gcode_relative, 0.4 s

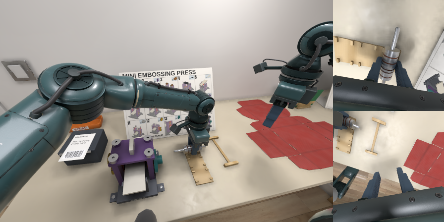R 360 -363 1074, 1 0 -100, 61 -79 1, 39. L 415 -158 908, 1 0 -100, 100 4 1, 31. Base. Head -8 35. Camera 117 -12 1306, 81 -11 -57, -14 -99 0

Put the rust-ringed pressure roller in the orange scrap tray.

T2 G91 G1 X4.2 Y10.1 Z60.5 A-0.1 B-0.9 C0.3 S0.0
